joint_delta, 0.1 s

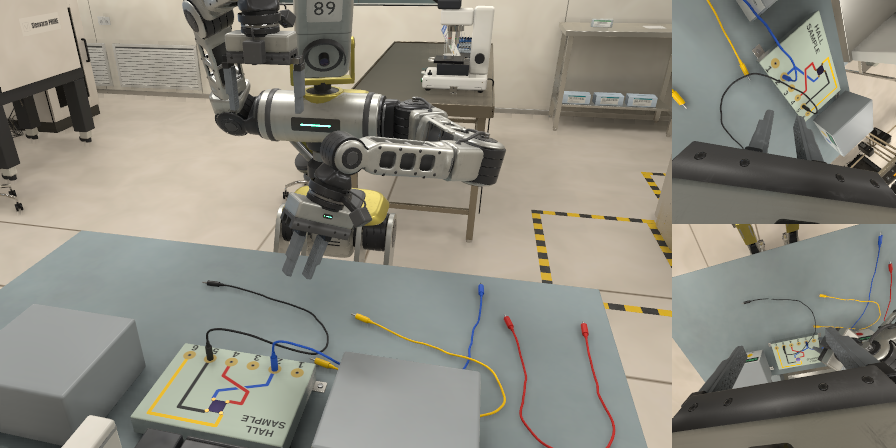R joints 152 -3 -128 57 -21 102 -135, 403 -3 429, 0 0 -100, 0 100 0, 110. L joints 92 33 -78 86 -93 78 94, 557 93 195, 31 -31 -90, 59 -68 44, 29. Torso joints 389. Base. Camera 1293 347 684, -86 -22 -46, -24 97 -2

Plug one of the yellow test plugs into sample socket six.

R500500500500500500500500 L449535521421597529506504 B500500500
